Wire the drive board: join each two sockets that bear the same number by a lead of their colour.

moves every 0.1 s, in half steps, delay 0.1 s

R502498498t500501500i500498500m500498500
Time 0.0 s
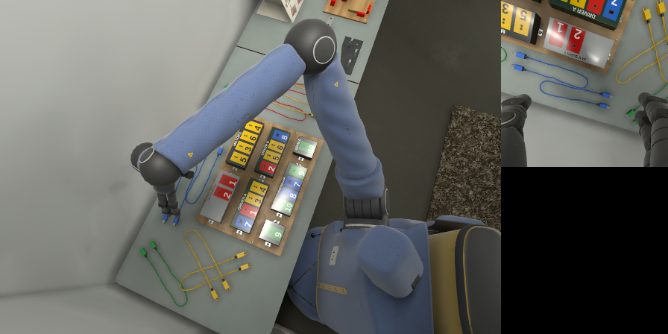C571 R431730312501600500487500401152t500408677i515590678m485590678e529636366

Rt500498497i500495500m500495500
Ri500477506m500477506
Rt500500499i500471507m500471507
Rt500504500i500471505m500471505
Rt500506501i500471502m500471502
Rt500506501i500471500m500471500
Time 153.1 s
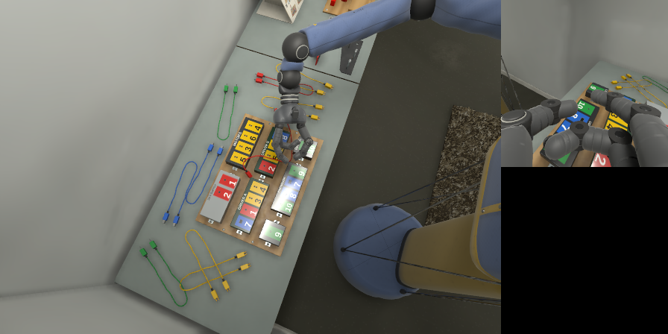C571 R524736338502543410400493494000t500479667i515518678m485474618e627681447

hold
R500502531512500510500
R503502565524502520500
R503500587537502529500
R503502583543500532500
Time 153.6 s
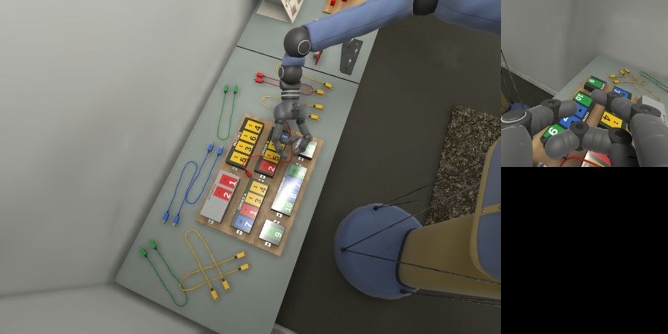C571 R523737345498550413401486494000t500479667i515518678m485474619e630677450

R501500577548500533500
R500502571548500533500
R499502567548498533500
R501504567550498533500e539460529
R501504565552498532500e536462525
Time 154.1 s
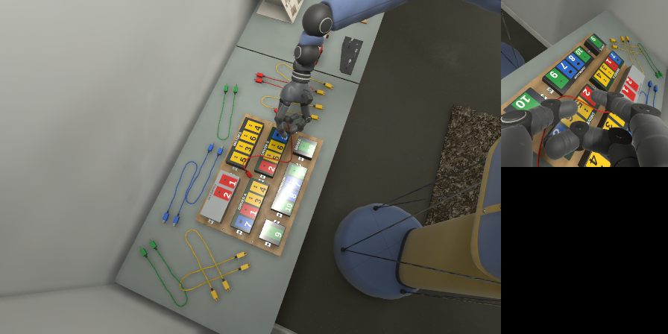C571 R522739366479576438409461483000t500479667i515518678m485474619e640665460

R503504565551498530500
R503506563551496528500
R501508565553496528500
R500512569555496528500
R501514573552498526500
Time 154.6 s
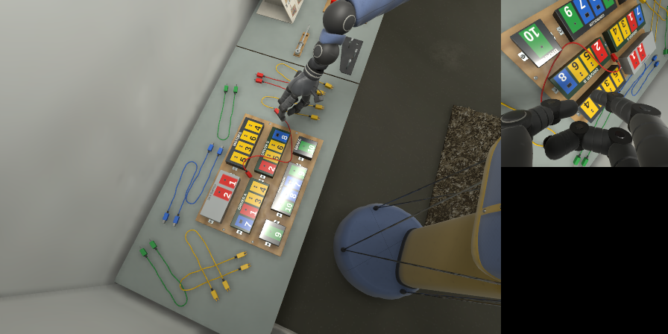C571 R522742385457587474423450460000t500479667i515518678m485474619e649658466

R503518575548498523500
R504524569540498518500e540504506
R501526555529500512500
R500524539518500509500
R500514518
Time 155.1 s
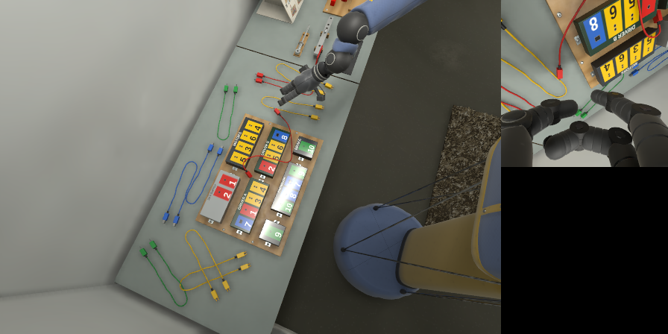C571 R521747404442581504434456440000t500479667i515518678m485474619e658659468

hold
hold
hold
hold
R497530495
R492564491500498500500
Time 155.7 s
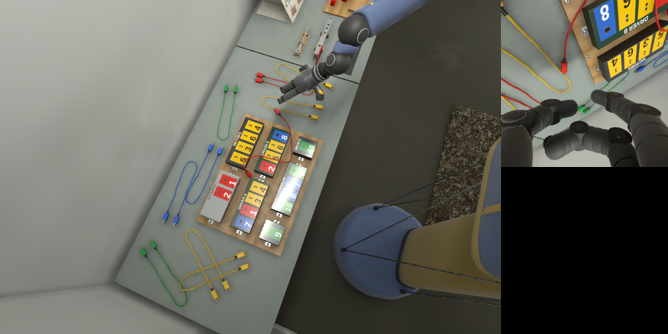C571 R520749407440580507434456438000t500479667i515518678m485474619e660660468

R490586490
R493584493502498502500e497536484
R497572495502498502500
R499558494
R499544496
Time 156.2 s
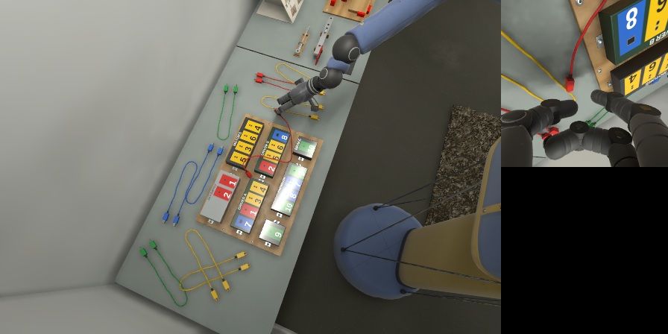C571 R518768406440580507435457437000t500479667i515518678m485474619e658668464

R502534498
R502516498
hold
hold
hold
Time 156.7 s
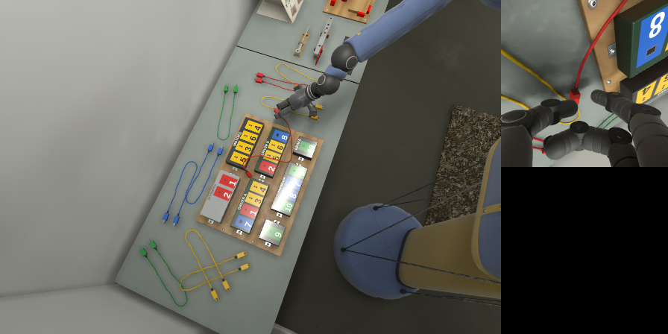C571 R518776405440580506436457437000t500479667i515518678m485474619e658672462

R500504502500502500500
R499512504500504500500
R497516505
R496516503500502500500
R498512500
R497508496
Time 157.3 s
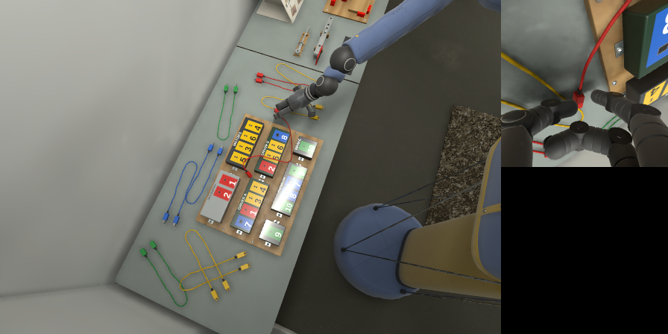C571 R518779407440580507434457438000t500479667i515518678m485474619e658674461

R497502495500500500500
R497500495
hold
hold
hold
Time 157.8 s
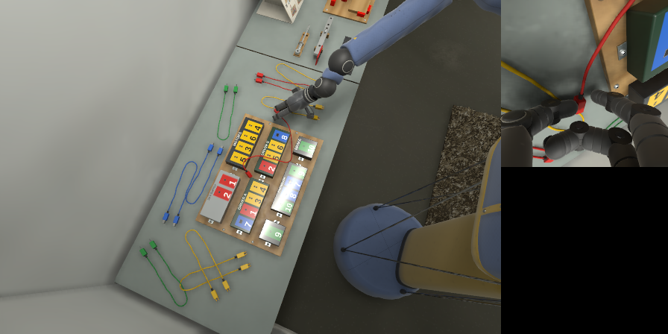C571 R517781406440580507434457438000t500479667i515518678m485474619e657675460

hold
hold
R502496498
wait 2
Ri500491497
hold
Ri500491497
Ri500491496
Ri500491496
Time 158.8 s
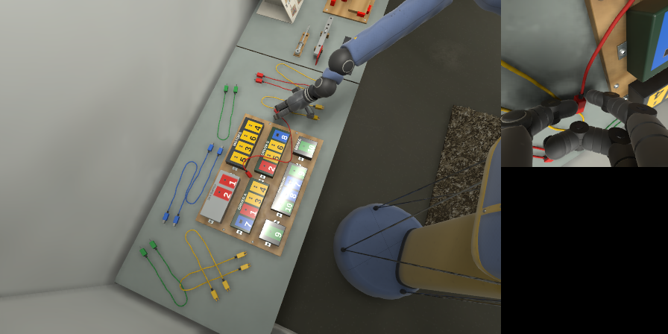C571 R517781406440580507434457438000t500479667i515511676m485474619e657675460

Ri500491496
Rt500501499i500492496
Rt500501499i500492496
Rt500500499i500492496
Ri500492496
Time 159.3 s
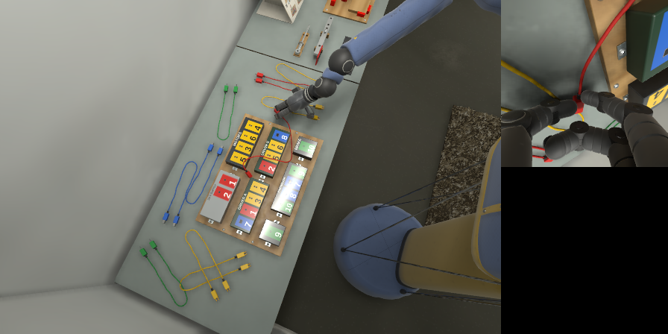C571 R517781406440580507434457438000t500478667i515503672m485474619e657675460

Rt500502498i500492495
Rt500503498i500492495
Rt500505498i500502502
Rt500507498i500504503
Rt500509497i500507504
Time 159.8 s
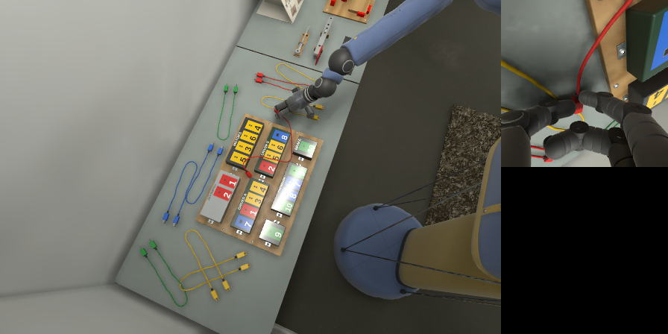C571 R517781406440580507434457438000t500477667i515502671m485474619e657675460

Rt500509497i500508504
Rt500506497i500508503
Rt500501499i500506503
Rt500495501i500503502
Rt500493503i500499501
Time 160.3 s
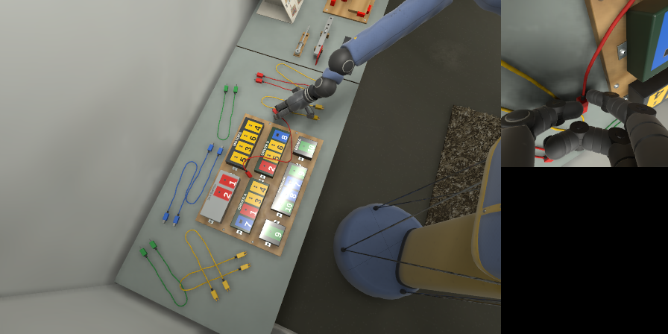C571 R517781406440580507434457438000t500487663i515512677m485474619e657675460

hold
Rt500497502i500497500
hold
Rt500499501
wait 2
R502498498503500495500
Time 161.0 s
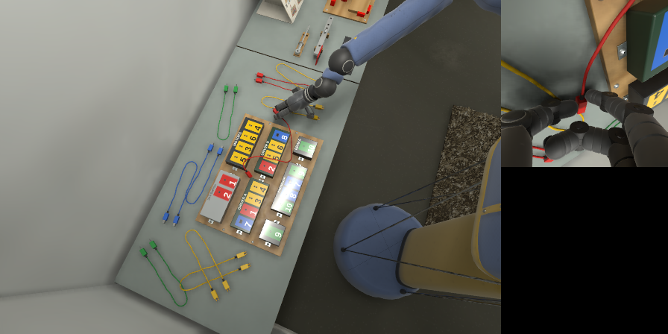C571 R517781406440580507434457438000t500479667i515511678m485474619e657675460

R502500498506500491500
hold
hold
R502498498
Ri500499500
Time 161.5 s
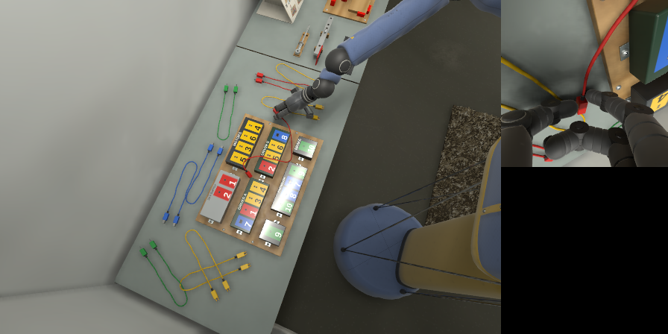C571 R517781406444582509433461437000t500479667i515511678m485474619e654675460

hold
Ri500498499
hold
R499500496
Ri500498499e494496501
R502500498
Ri500499500
Ri500499501
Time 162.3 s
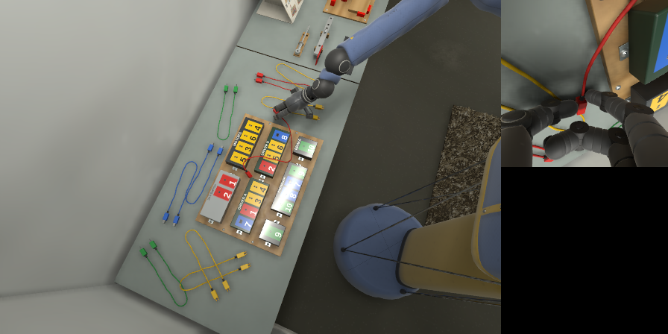C571 R517782406444582509433461437000t500479667i515510678m485474619e653674460

Ri500491496
hold
hold
hold
hold
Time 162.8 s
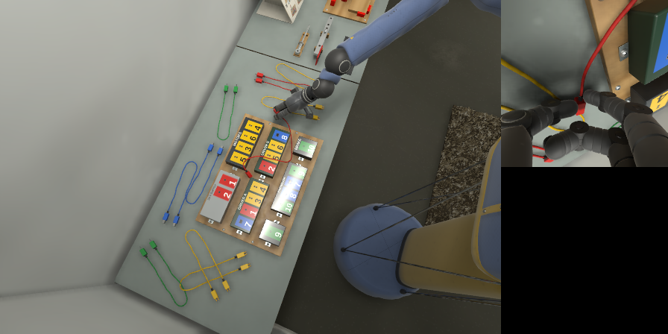C571 R517782406444582509433461437000t500479667i515507676m485474619e653674460

hold
Rt500501499
hold
Rt500500499
Rt500499500
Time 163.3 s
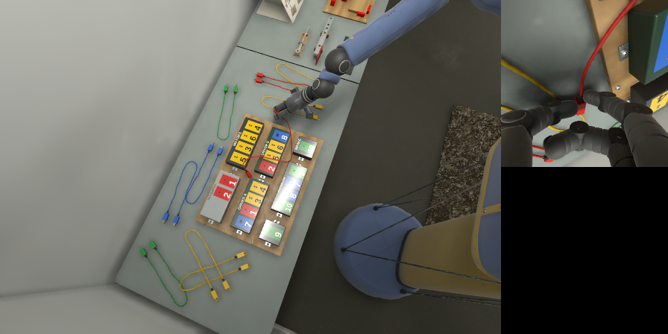C571 R517782406444582509433461437000t500480666i515507676m485474619e653674460

hold
hold
R504498497
Rt500500501
hold
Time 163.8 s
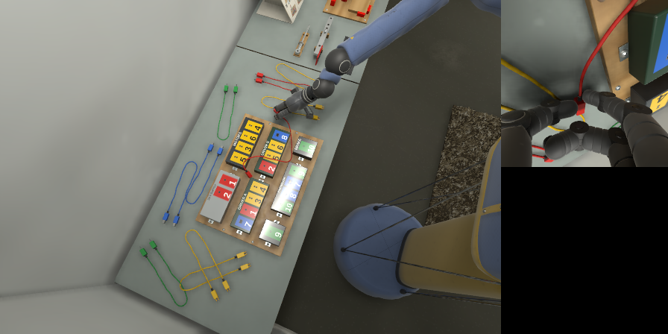C571 R517782406444582509433461437000t500479666i515506675m485474619e653674460

Rt500501500i500494498
R502498498t500502498i500494497
Ri500493497
Ri500494497
Rt500502498i500493496
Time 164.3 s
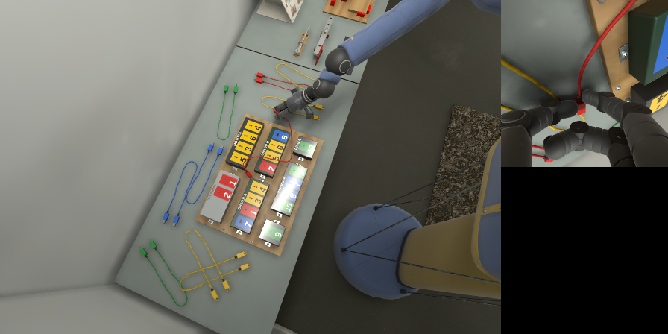C571 R517782406444582509433461437000t500480666i515505675m485474619e654674460

Ri500492496
Ri500492496
Ri500493496
hold
Rt500500501i500495497
Ri500496497
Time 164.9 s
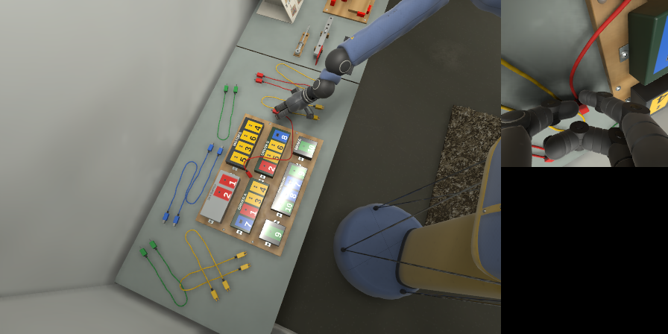C571 R517782406444582509433461437000t500481664i515501673m485474619e654674460

Ri500497497
Rt500501501
Ri500500498
Rt500501500
Ri500501499
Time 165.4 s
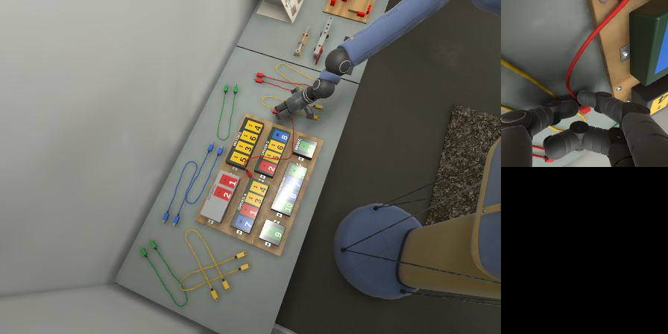C571 R517782406444582509433461437000t500480666i515499670m485474619e654674460

Rt500500499i500501501
Rt500499499i500501502
Rt500499500
R502496498t500499501i500499500
hold
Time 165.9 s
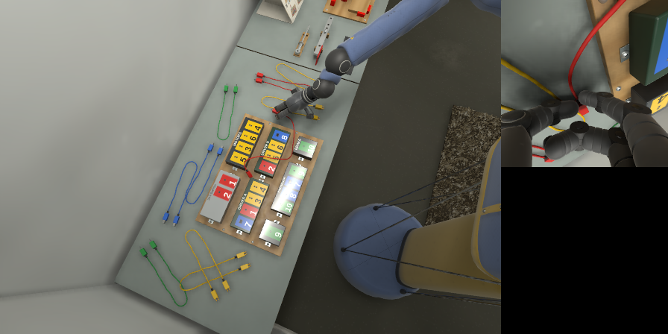C571 R517782406444582509433461437000t500480665i515501671m485474619e654674460

hold
R500496498t500500501
Ri500505504
Ri500509504
Ri500509504
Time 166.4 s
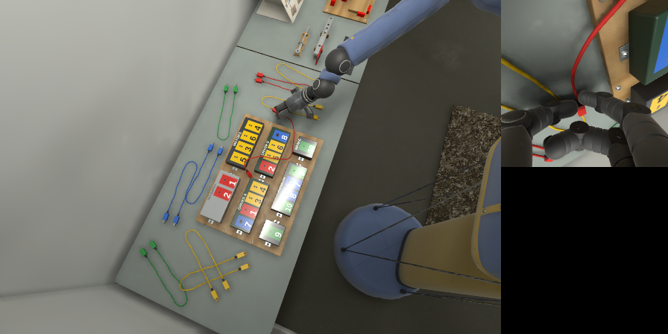C571 R517781406444582509433461437000t500479667i515501671m485474619e654674460

Ri500509503
Ri500509503
Ri500509503
Ri500507502
hold
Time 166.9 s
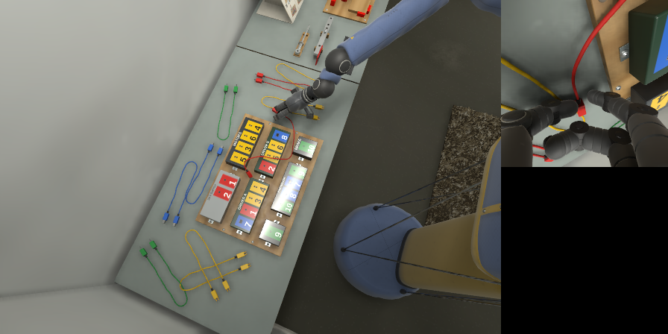C571 R517781406444582509433461437000t500479667i515514677m485474619e654674460

hold
hold
R502488500500488500500
R505480503498476500500
R505478505496472503500
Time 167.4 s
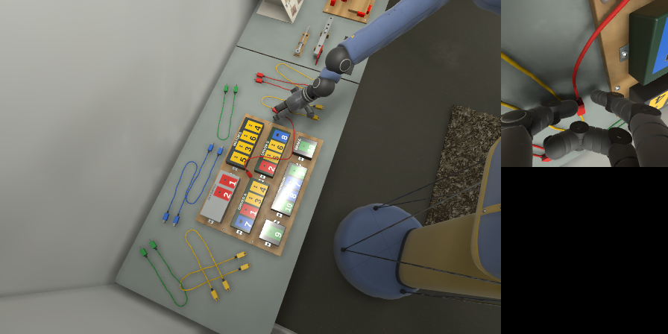C571 R517780406443582506436461434000t500479667i515518678m485474619e654674461

R505480505496470503500
R503480504497470505500
R501480506497472505500
R500486502496482503500
hold
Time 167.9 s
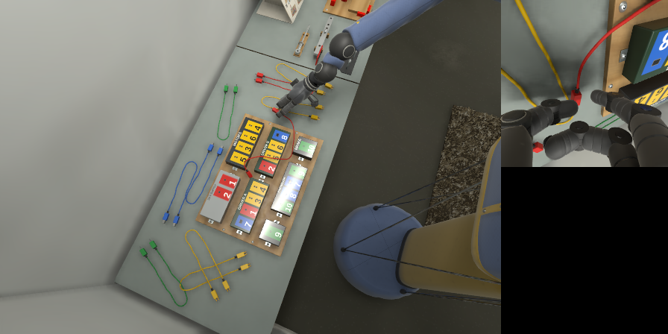C571 R518776408441580489456457421000t500480667i515518678m485474619e660668465

hold
hold
hold
R500508498504500499500
R496520501507500496500
R494524501
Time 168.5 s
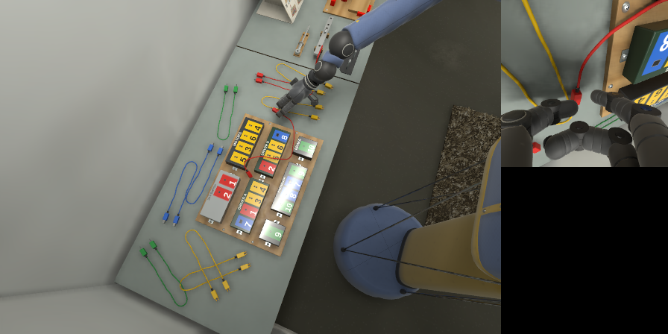C571 R517777408442581489456458420000t500480667i515518678m485474619e660667465

R494518499
R498512498e491502498
R499506496
R499502494
hold
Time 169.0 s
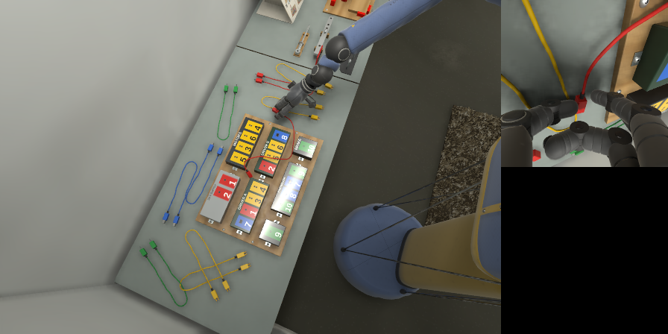C571 R516782408443581491456460420000t500480667i515518678m485474619e657669464

R499498496
hold
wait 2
R499498496504500499500
R499498496505500497500
hold
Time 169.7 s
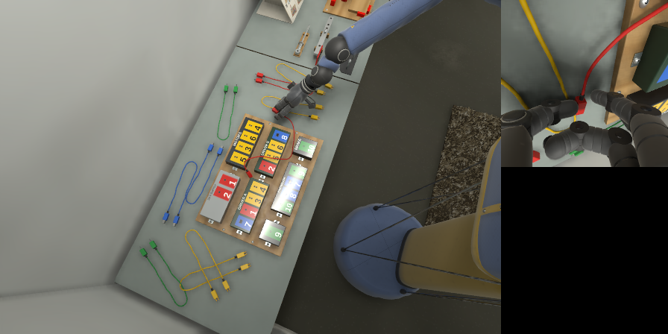C571 R516782408443582491456461419000t500480667i515518678m485474619e656669463

R500498498
hold
hold
Ri500491497
hold
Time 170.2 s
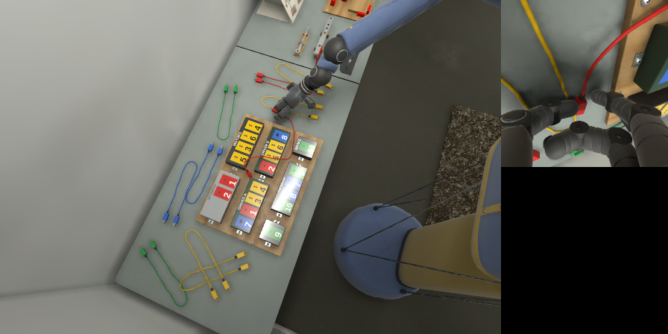C571 R516782408444582493455462419000t500480667i515518678m485474619e655669463

Ri500491497
Ri500491496
Ri500491496
Ri500491496
Rt500500499i500492495
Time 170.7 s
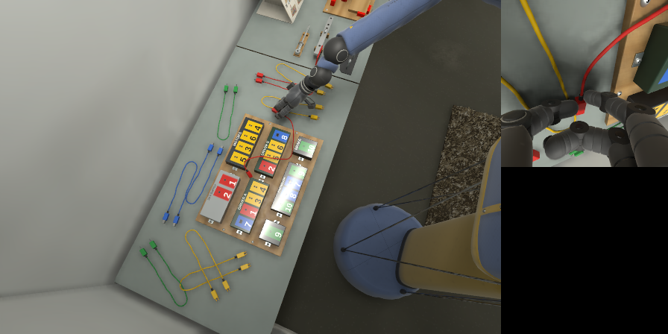C571 R516782408444582493455462419000t500480667i515507674m485474619e655669463

Rt500499499i500492496
Rt500499499i500492496
R502498498t500500499i500492496
Rt500502499i500492496
Rt500504498i500492496
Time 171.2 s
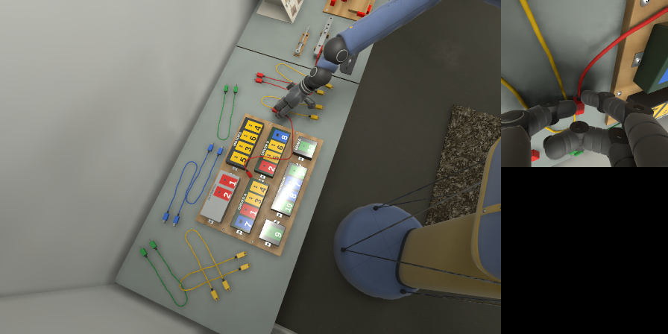C571 R516782408444582493455462419000t500478666i515504672m485474619e655669463

hold
R502492498
R502484498
R500470498
R500458498
R502450498
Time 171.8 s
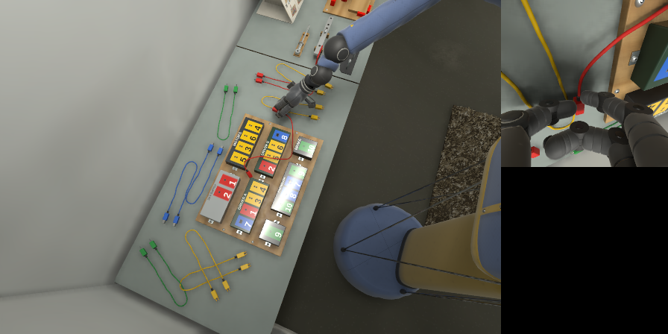C571 R516779408444582493455462419000t500478666i515503672m485474619e655668463

R502446498
R502458498
hold
R499494496
hold
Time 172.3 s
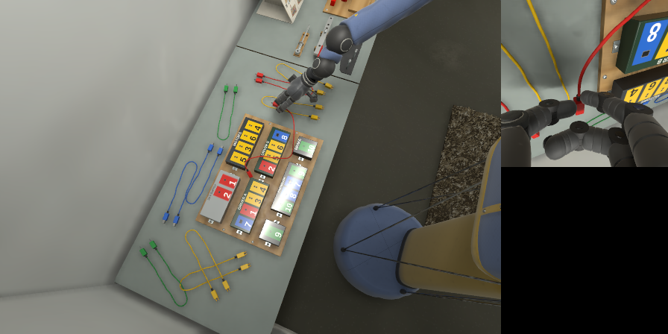C571 R516770408444582493455462419000t500478666i515503672m485474619e656664465

hold
hold
Re505510497
Re513526491
Re518536488
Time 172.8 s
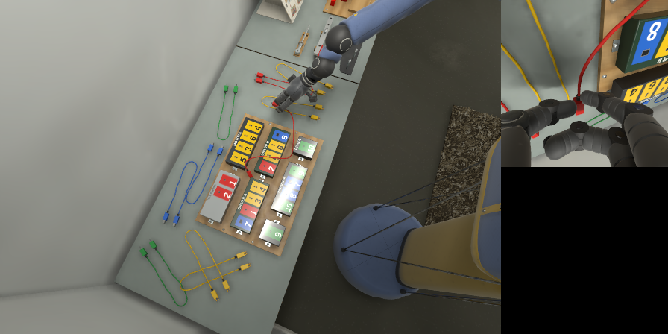C571 R516769408444582493455462419000t500478666i515503672m485474619e657665465

Re520540486
Re520540486
Re519540484
Re517540482
Re517538482
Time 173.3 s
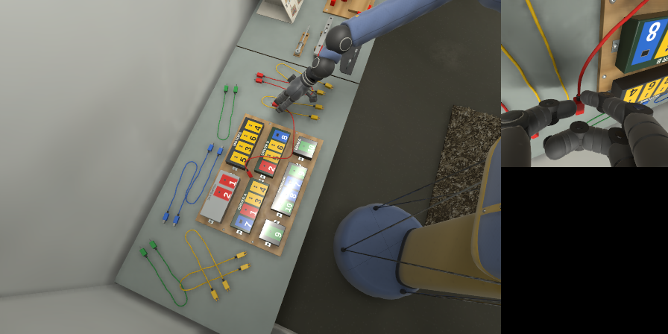C571 R516770408444582492455462419000t500478666i515503672m485474619e661674462

Re517540482
Re516540480
Re516542478
Re516540476
Re515542474
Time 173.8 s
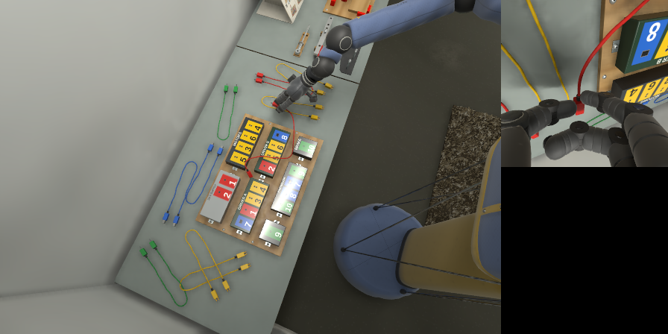C571 R516769408444582492455462419000t500478666i515503672m485474619e665684457

R502496498e513542475
Re513544473
Re512544471
Re510544469
Re510542467
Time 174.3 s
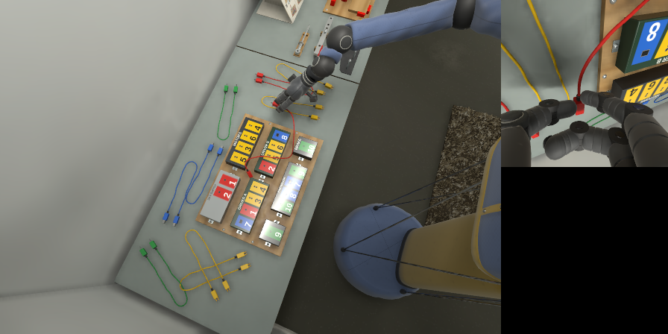C571 R516769408444582492456462419000t500478666i515503672m485474619e669695450

Re507544466
Re507544464
Re507544462
Re504544460
Re502544459
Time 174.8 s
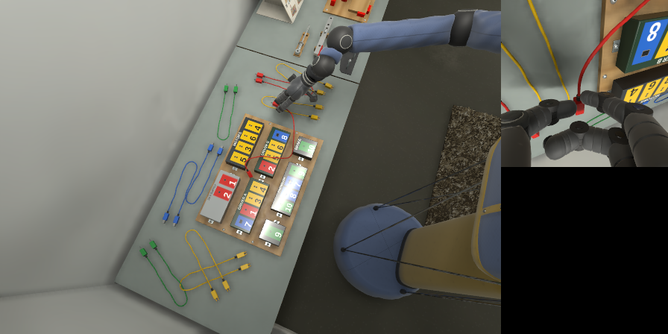C571 R516769408444582492456462419000t500478666i515503672m485474619e671707441

R502498498502500500500e501544457
Re499542455
R501496496e497540456
R495476485e488526470
R489452466e471510486
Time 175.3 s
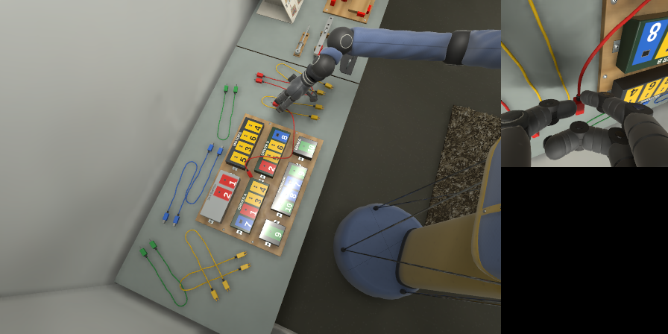C571 R516769407444583492456462419000t500478666i515503672m485474619e672718430

R476432444502500502500
R470432424503500504500
R466432411506500507500
R465434407507502513500
R464436405510500518500
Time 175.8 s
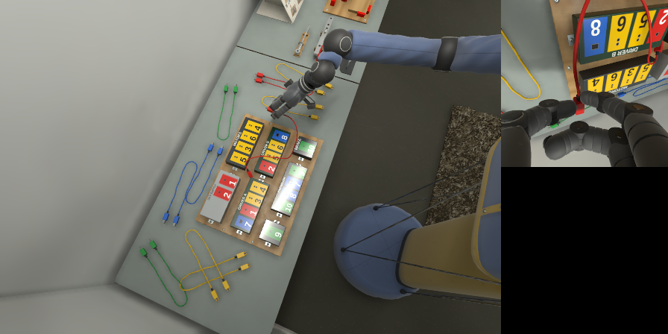C571 R509753391441580495457463418000t500478666i515503672m485474619e662720426

R467438407510500520500
R467436411510500520500
R467432411511502522500
R472428422513502522500
R476424431513502524500
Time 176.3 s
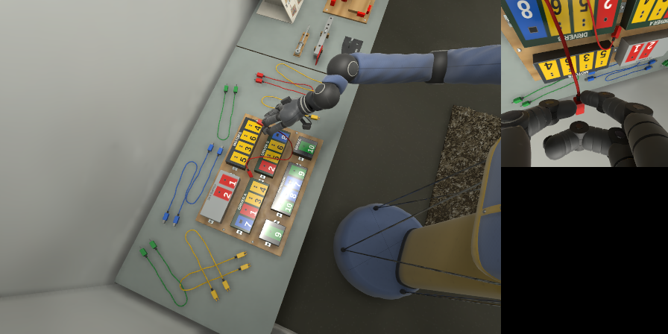C571 R500737368427569502463463415000t500478666i515503672m485474619e655726417

R483422446513500526500
R490430459513500524500
R492432469511500524500
R493434475511500522500
R496434482511500522500
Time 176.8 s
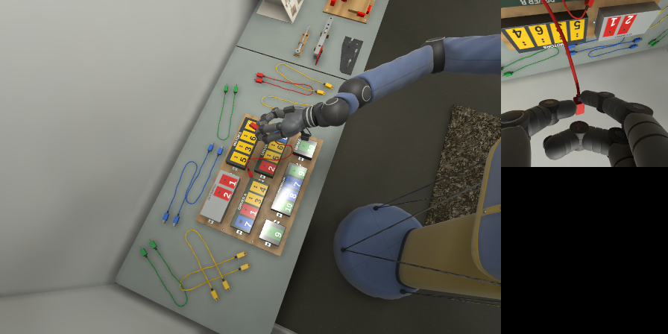C571 R496718357415553510469466411000t500478666i515503672m485474618e651719424

R499434486511500522500
R500430490513502522500e468458531
R500412492510502520500
R501396494508502517500
R501386496
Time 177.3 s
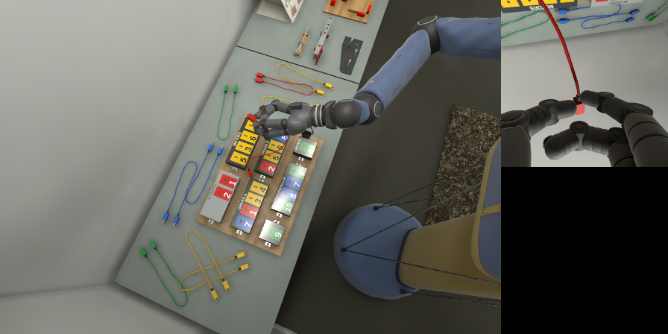C571 R495698354408536514474469409000t500478666i515503672m485474618e642706434

R501386496
R501388496
R501398494
R503412495502500502500
R503426495
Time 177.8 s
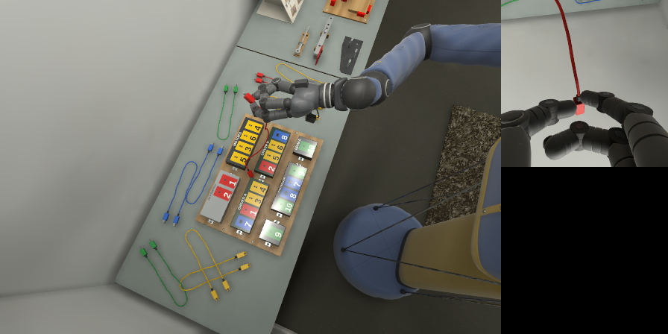C571 R495670354407534514475469408000t500478666i515503672m485474618e634708428

R502436498
R502438498
R502428498e452556363
R501420496e439526390
R501412496500502500500e426498419
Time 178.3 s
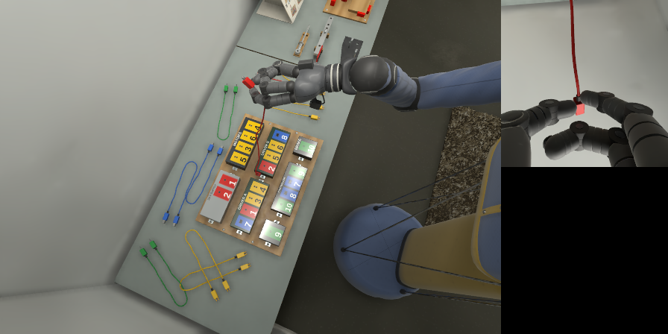C571 R495653355407533514475470408000t500478666i515503672m485474618e628730392

R501400496e410476439
R499386496e399456457
R499386496e399446465
R501396496e410444478
R503416495e428452486
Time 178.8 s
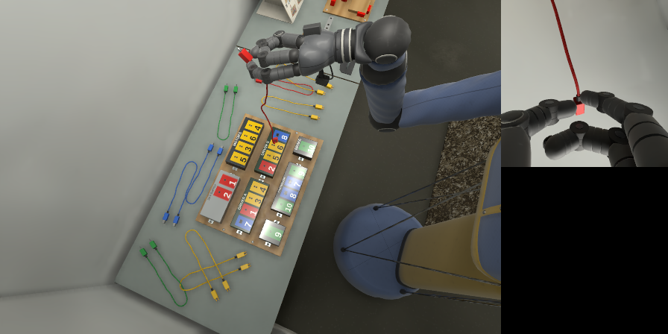C571 R495627355407534514475469408000t500478666i515503672m485474618e605725371

R503438495e449464492
R503466495e475480497
Re494496499
R501496496
hold
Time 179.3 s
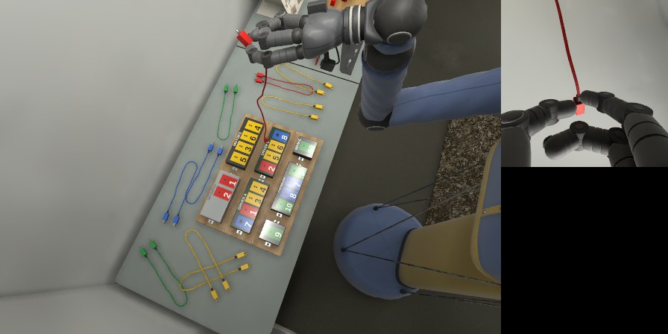C571 R495617355407534515474470408000t500478666i515503672m485474618e593716369

hold
hold
hold
R503498493
hold
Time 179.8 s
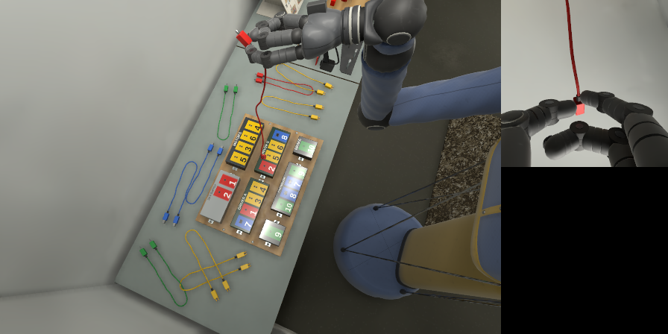C571 R495617354407533515474470408000t500478666i515503672m485474618e593716369

hold
hold
hold
hold
hold
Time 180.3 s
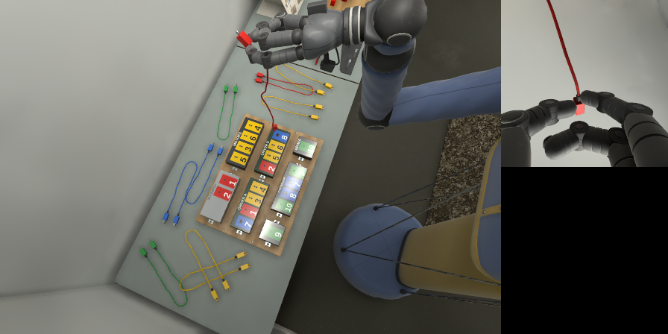C571 R495617354407533515474470408000t500478666i515503672m485474619e593716369

hold
hold
hold
hold
hold
